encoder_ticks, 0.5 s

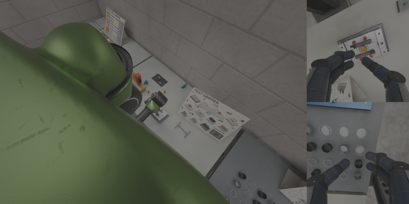R joints 78 18 89 41 -102 103, 250 -690 183, 0 0 -100, -99 -17 0, 30, tips 0 -24 146, 12 23 146, -12 23 146. L joints 2 -28 135 -30 -89 -124, 298 272 177, -5 -7 -100, 46 88 -9, 13, tips 0 15 145, 12 -14 146, -12 -15 147. Torso joints 766. Base. Camera 71 44 930, 29 33 -90, 75 -66 0
2938,2254,3060,2512,890,3217,30,0,-24,146,12,23,146,-12,23,146,2068,1730,3587,1704,1037,638,13,0,15,145,12,-14,146,-12,-15,147,766,0,0,2048

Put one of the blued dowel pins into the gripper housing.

2938,2253,3062,2512,890,3217,30,0,-24,146,12,23,147,-12,23,147,2382,1858,3623,1768,975,395,13,0,16,145,12,-15,146,-12,-15,147,766,0,0,2048
